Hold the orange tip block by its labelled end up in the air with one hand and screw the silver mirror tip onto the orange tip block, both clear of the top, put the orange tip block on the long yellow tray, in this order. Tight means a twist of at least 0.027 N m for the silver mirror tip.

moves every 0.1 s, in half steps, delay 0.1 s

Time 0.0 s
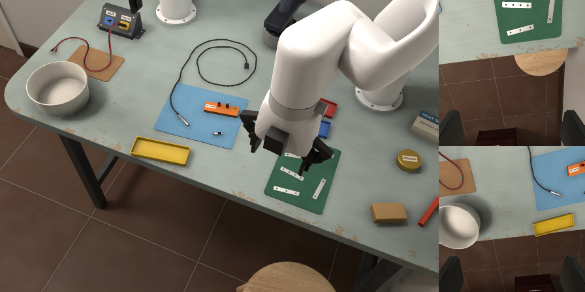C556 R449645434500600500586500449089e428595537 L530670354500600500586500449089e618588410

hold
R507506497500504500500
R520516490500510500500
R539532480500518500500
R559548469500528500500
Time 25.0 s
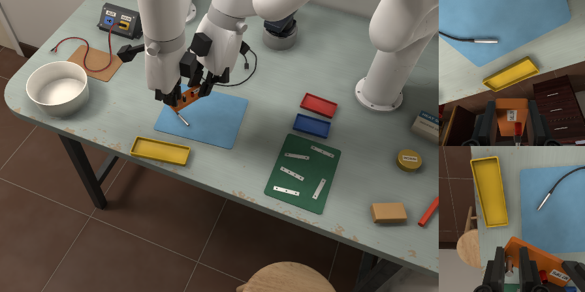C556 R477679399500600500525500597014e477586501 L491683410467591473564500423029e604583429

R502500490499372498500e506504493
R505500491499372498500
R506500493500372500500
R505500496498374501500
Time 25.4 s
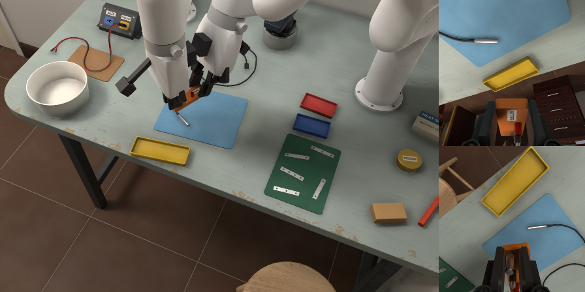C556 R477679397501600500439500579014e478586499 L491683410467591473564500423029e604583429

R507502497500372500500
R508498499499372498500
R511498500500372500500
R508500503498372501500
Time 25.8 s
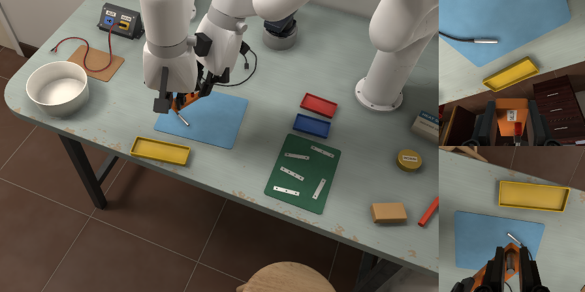C556 R479679396500600500400500502014e477587498 L491683410468591473564500423029e604583429

R508500503500372500500
R504500505499384498486
R502500504500442500500
R496502502500512500500
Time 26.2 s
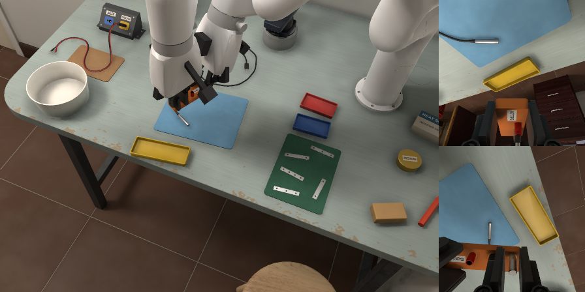C556 R481679396500600500435500424014e475586499 L491683410467591473564500423029e604583429

R497502497500574500500
R495502498502608499500
R493502499502624499500e512502497
R493502499500628500500
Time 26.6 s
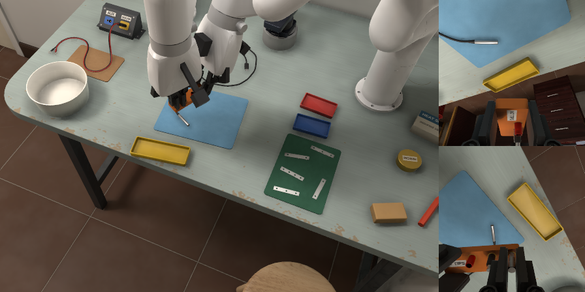C556 R480679396500600500412500452007e475586498 L491683410468591473564500423029e604583429

R491502499500628500500
R492502501501630502500
R492502506503630501500
R492502508501628502500
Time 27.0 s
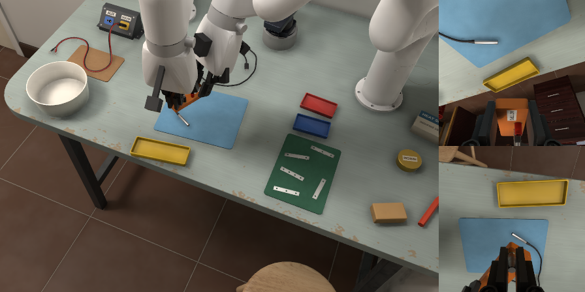C556 R478679396501600500408501539007e477586498 L491683410468591473563500423029e604583429

R493502509500628500500
R495502509500628500500
R497502508502628499500
R499502509503626501500e509500505
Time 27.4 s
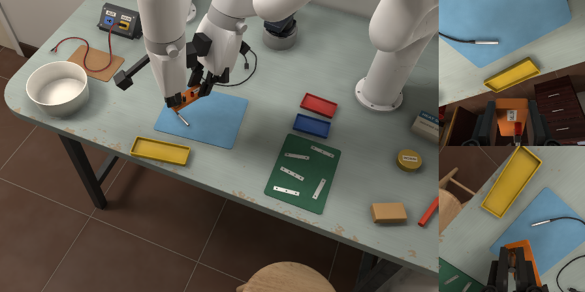C556 R477679397501600499473501596007e477586500 L491683410467591473563500422029e604583429

R499502509503626501500e509500507
R502502510503628501500e507498506
R504502509502628499500e505498507
R505502507500620500500
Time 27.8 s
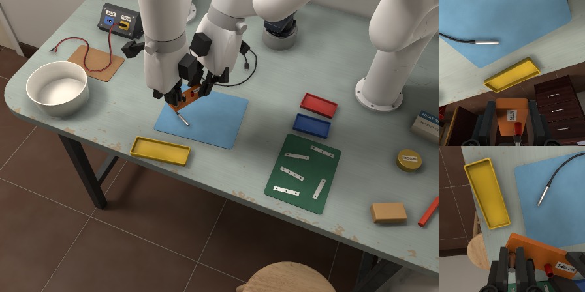C556 R477679399501600500559500581007e478586501 L491683410467591473563500422029e604583429

R504502505500578500500
R502502504502532499500
hold
R501502502
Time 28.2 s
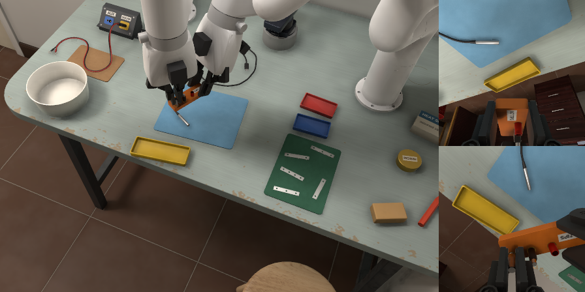C556 R478679400501600499593500536007e478585502 L491683411467591473563500422029e604583429

hold
R500502500501488502510
R500502500501470502507
R497502499500438500500
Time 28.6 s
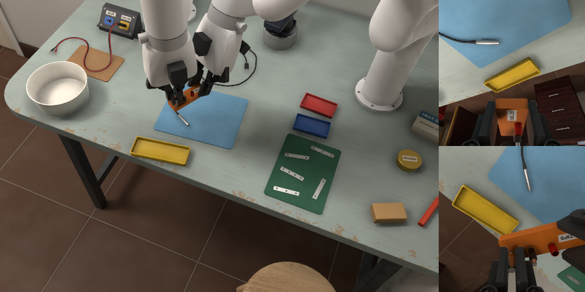C556 R478679399500600500591500541007e478586502 L491683410467591473563500422029e604583429

R497500497500404500500
R497498493500380500500
R498498490500372500500
R496500491500370500500
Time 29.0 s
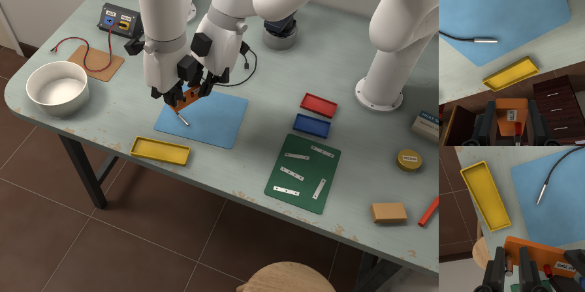C556 R477679399500600500546500589014e478586501 L491683410467591473564500423029e604583429

R499500492499370498500
R501498491499372498500
R505498491500372500500
R508498492498372501500
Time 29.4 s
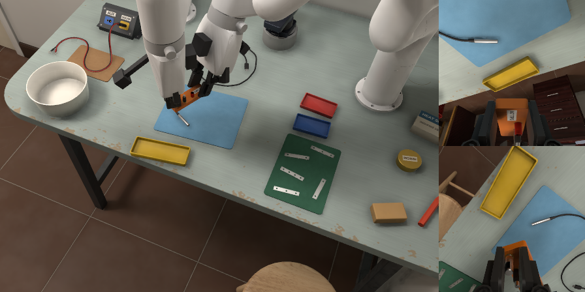C556 R477679397501600501458500591014e477586499 L491683410467591473564500423029e604583429

R506500493497374499500
R505500496499374498500
R507500497500372500500e503502497
R511500500500370500500e504500498
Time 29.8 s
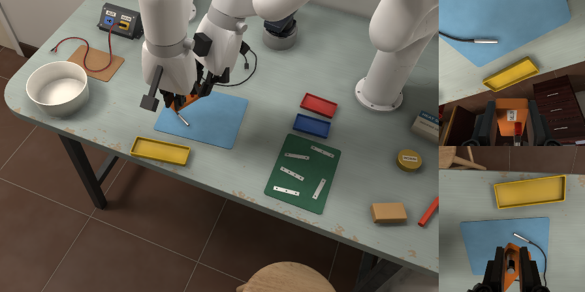C556 R478679396501600500403501525014e476586498 L491683410468591473564500423029e604583429

R509500501500370500500e501500502
R505500502500374500500
R509500505500372500500
R504500505499408498486
